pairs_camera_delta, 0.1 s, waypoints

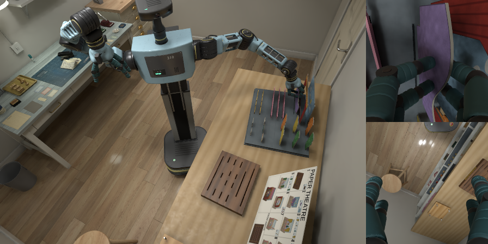R -285 -192 865, 13 60 79, 99 -13 -6, 112, tips 19 -66 131, 19 66 131, -19 66 131, -19 -66 131. L 717 -173 1355, 51 62 59, 80 -10 -59, 0, tips 19 16 131, 19 3 124, -19 3 125, -19 17 131. Base. Camera 1162, -13 -60 -79

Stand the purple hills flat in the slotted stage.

R: position x=-1 y=+0 z=+0 rotation rx=+0.0 ry=+0.1 rz=+0.0 | L: position x=-22 y=-8 z=-10 rotation rx=+0.7 ry=+0.5 rz=+0.2 grip=+1 thumb thumb_x=+0 thumb_y=-2 thumb_z=+1 index index_x=+0 index_y=+6 index_z=-3 middle middle_x=+0 middle_y=+5 middle_z=-3 ring ring_x=+0 ring_y=-5 ring_z=-1 | base forward=+0 left=+0 turn_left=+0.0
